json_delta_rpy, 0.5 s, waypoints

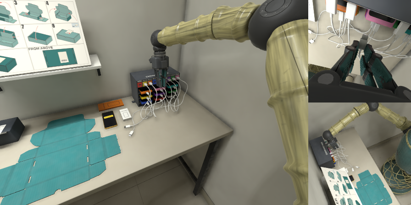R 848 -14 185, -17 -7 -98, 44 -90 -1, 15. Base. Camera 139 3 531, 83 3 -56, 3 -100 0

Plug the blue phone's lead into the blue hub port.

{"arm": {"position": {"x": 23.2, "y": 12.3, "z": -4.9}, "rotation": {"roll": 0.1, "pitch": -0.5, "yaw": 0.1}, "grip": 0.00}, "base": {"forward": 0.1, "left": 0.0, "turn_left": 0.0}}
